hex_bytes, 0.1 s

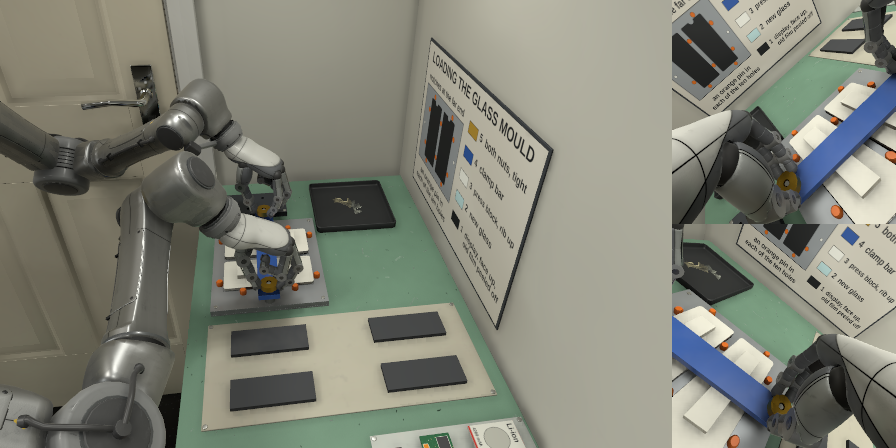R -98 566 624, 0 100 0, 98 0 21, 20, tips 15 31 134, 26 66 135, 7 68 135, -11 47 60. L -131 565 838, 0 100 -1, -100 0 4, 20, tips 15 -30 134, 27 -65 135, 7 -67 135, -11 -46 60. Base. Camera 611, 1 58 81, 100 -2 0

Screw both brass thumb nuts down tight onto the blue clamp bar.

7FA7FE8008018007C0D197FA79981A80882D80D7FC82E8148008008007F77F27F98077F57D9D177FA86781A80D7D380D8007CD813800800800800800800
